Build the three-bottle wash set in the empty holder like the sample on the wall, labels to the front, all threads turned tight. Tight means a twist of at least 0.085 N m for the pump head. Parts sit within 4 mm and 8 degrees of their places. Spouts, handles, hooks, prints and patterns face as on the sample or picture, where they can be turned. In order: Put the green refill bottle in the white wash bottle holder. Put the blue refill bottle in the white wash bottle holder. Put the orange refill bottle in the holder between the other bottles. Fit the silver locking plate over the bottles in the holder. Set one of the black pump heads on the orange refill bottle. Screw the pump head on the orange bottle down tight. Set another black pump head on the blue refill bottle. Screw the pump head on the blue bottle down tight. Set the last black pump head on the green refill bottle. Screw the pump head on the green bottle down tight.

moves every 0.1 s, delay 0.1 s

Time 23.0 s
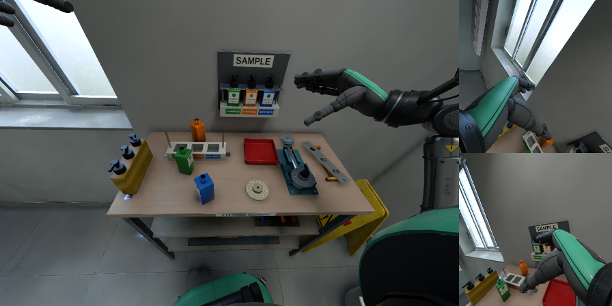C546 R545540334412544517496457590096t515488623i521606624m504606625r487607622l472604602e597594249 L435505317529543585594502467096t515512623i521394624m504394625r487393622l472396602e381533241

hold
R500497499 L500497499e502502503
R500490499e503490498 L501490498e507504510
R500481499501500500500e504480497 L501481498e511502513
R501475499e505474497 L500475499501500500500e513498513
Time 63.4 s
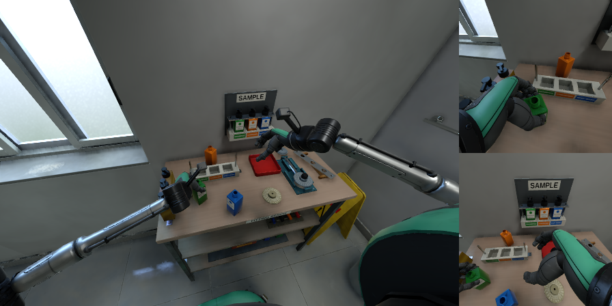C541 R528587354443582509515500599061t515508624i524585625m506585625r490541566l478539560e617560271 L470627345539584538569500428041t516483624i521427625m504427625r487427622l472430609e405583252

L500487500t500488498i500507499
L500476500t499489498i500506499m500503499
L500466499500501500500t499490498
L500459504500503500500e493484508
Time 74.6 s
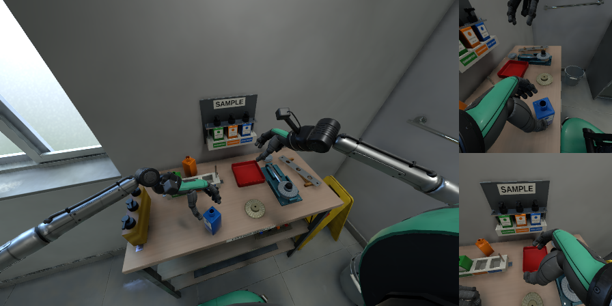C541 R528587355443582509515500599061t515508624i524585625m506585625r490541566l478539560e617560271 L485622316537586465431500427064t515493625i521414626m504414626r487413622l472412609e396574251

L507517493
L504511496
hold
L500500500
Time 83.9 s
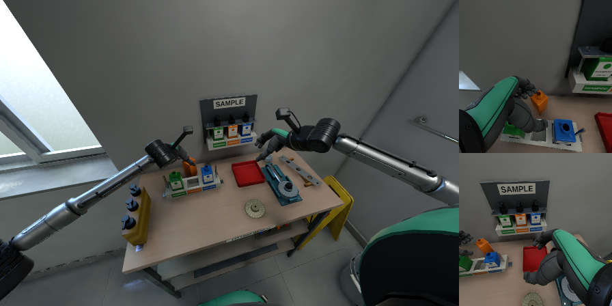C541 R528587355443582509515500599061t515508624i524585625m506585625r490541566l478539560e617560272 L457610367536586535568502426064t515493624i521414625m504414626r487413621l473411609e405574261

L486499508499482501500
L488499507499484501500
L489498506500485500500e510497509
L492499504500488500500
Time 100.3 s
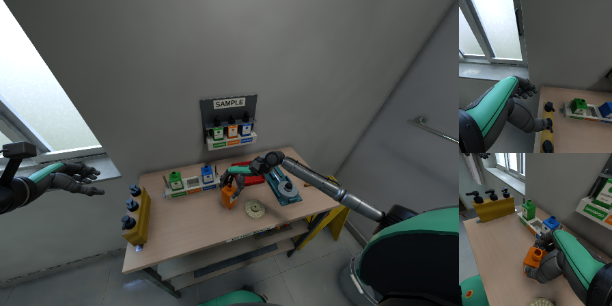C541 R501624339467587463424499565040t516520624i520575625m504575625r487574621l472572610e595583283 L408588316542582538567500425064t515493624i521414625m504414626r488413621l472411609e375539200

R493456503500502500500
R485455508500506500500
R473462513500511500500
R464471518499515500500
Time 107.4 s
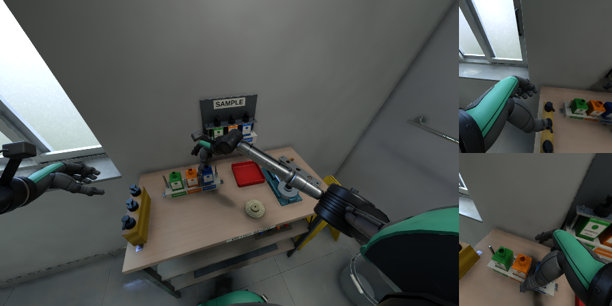C541 R468610362453587487469498595096t515488623i524606624m507606625r490540571l479538563e568585298 L408588316542582538567500425064t515493624i521414625m504414626r488413621l472411609e375539200

Rr500500498l500500498
Rr500500498l500500498
Rr500500498
Rr500500498
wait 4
R502500500t501502501i500499500m500499500
R509500502500502499500t500511501i500494501m500494500e508497500
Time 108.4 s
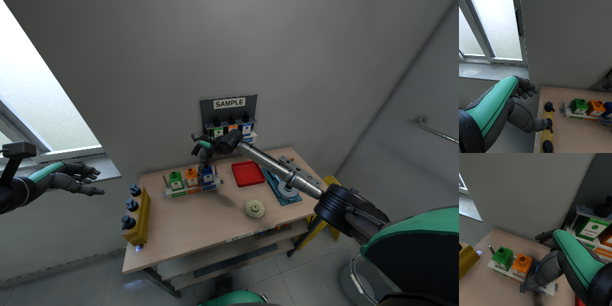C541 R468610362453587487469498595096t515488623i524606624m507606625r490540567l479539560e568585298 L408588316542582538567500425064t515493624i521414625m504414626r488413621l472411609e375539200

R518500504501505498500t500517501i500489501m500488500
R530500505501509497500i500486501m500488500
R539501506501512495500t500511500i500488500m500488500
R547501509501514494500i500489500m500488500
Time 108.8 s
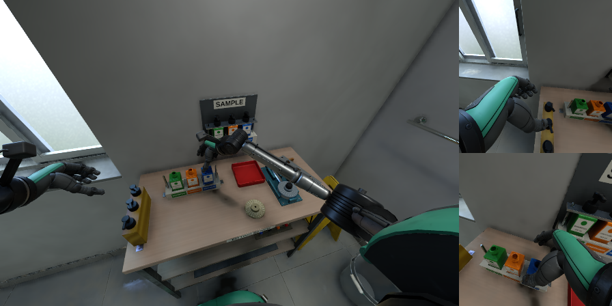C541 R475610364454589491475498597076t515503624i524594626m507596625r490540567l479539560e573585297 L408588316542582538567500425064t515493624i521414625m504414626r488413621l472411609e375539199

R551501510500516494500t500505500i500501500m500499500r500501499
R553501510500516493500t501513499i500497500m500497499r500501498l500501498
R554501510500516493500t500502500i500496500m500496500r500500499l500501500e526491492
R554502510499516493500t500505500i500495500l500500499e524489493
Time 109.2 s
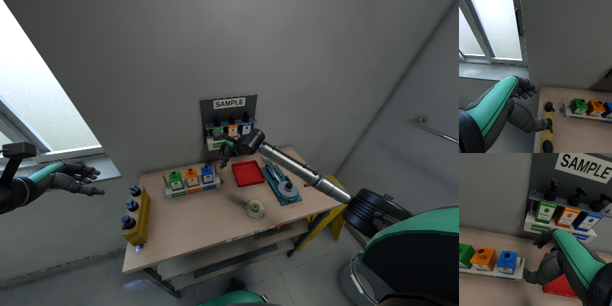C541 R497611368462592501497498600061t515512624i524588626m507588625r490540566l479539560e584583293 L408588316542582538567500425064t515493624i521414625m504414626r488413621l472411609e375539200

R554502511499517493500t500496501i500499500m500499501r500500501l500500501e521490493
R553501511499517493500t500497500i500499500m500499500e518490493
R553501511498516494500m500499500
R553502510497516494500
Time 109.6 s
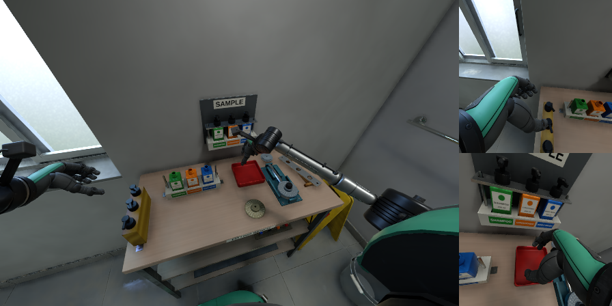C541 R520612373472596508521498598056t515513625i524583626m506584626r490540566l478539560e593579290 L408588316542582538567500425064t515493624i521414625m504414626r488413621l472411609e375539200

R554502511497517493500
R554502511497517493500
R553501511497516494500
R553501511497516494500e509490500
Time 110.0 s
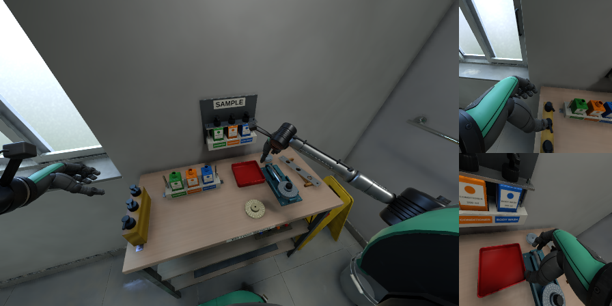C541 R543613378482598510544499590056t515511624i524583626m506583625r490540566l478539560e599575288 L408588316542582538567500425064t515493624i521414625m504414626r488413621l472411609e375539200

R553501512496517494500e506490502
R554502512496517495500
R554502512496516495500
R553505511495516495500
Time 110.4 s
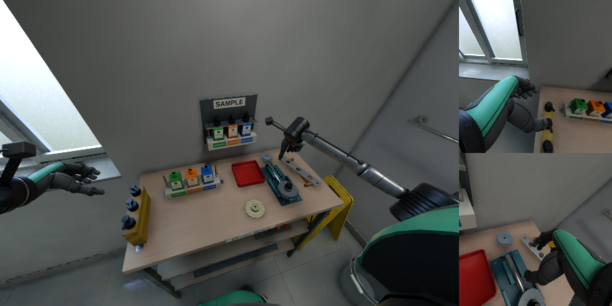C541 R566613383492599507564500577056t515511624i524583626m506583625r490540566l478539560e601571288 L408588316542582538567500425064t515493624i521414625m504414626r488413621l472411609e375539200

R551509511495516495500
R543518510496513496500
R532525507497510497500
R518526504
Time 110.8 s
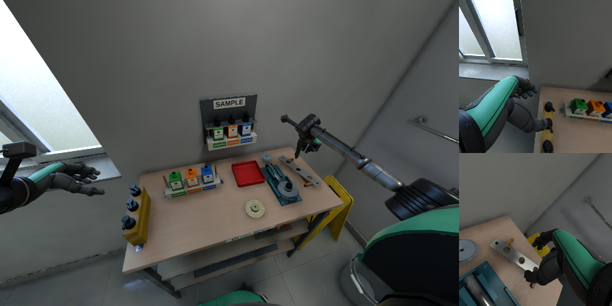C541 R587618387498600501579501561056t515511624i524583626m506583625r490540566l478539560e599571291 L408588316542582538567500426064t515493624i521414625m504414626r488413621l472411609e375539200

R506522501500502499500
R501513500
hold
R499501500
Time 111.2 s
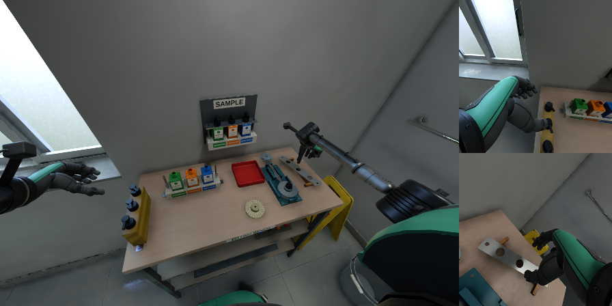C541 R592627388500600500582500557056t515511624i524583626m506583625r490540566l478539560e597573291 L408588316542582538567500425064t515493624i521414625m504414626r488413621l472411609e375539199

R499500500
R499501500
R499508500
R499516499
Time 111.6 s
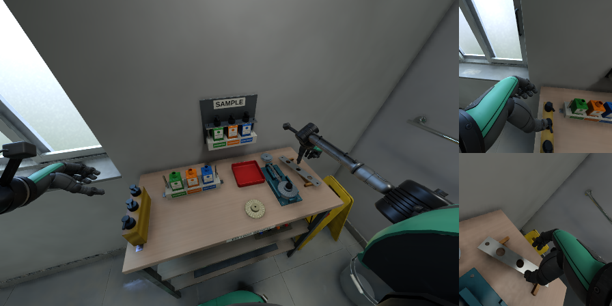C541 R592627388500600500582500557056t515511624i524583626m506583625r490540566l478539560e597573291 L408588316542582538567500425064t515493624i521414625m504414626r488413621l472411609e375539200

R499522499500500501500
R499524499
R499523499
R499521499
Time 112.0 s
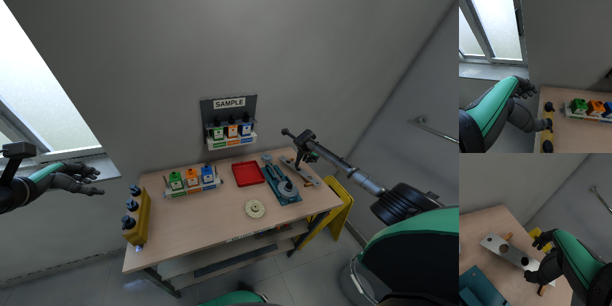C541 R591635388499600500582501557056t515511624i524583626m506583625r490540566l478539560e594576291 L408588316542582538567500425064t515493624i521414625m504414626r488413621l472411609e375539200

R500518500e495503502
R500516500e495502503
R500510500e497501502
hold
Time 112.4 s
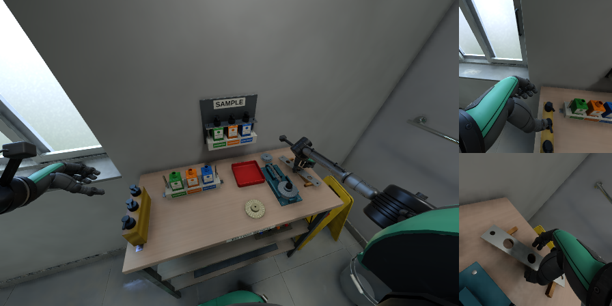C541 R591644387499600500582501557056t515511624i524583626m506583625r490540566l478539560e592578291 L408588316542582538567500425064t515493624i521414625m504414626r488413621l472411609e375539200

R500500500
hold
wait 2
Rt500506500i500495500m500494500
Rt500511500i500489500m500489500
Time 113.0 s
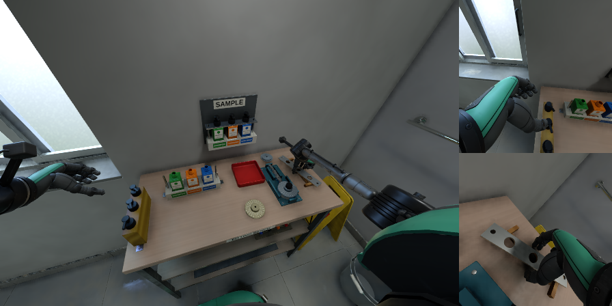C541 R591645387499600500582501557056t515511624i524583626m506583625r490540566l478539560e592578292 L408588316542582538567500425064t515493624i521414625m504414626r488413621l472411609e375539200

Rt500511500i500488500m500488500
Rt500505499i500498499m500498499r500500499l501500499
Rt501511498i499497499m500496498r500500497l501500498
Rt502519495i499493498m500493497l501500497
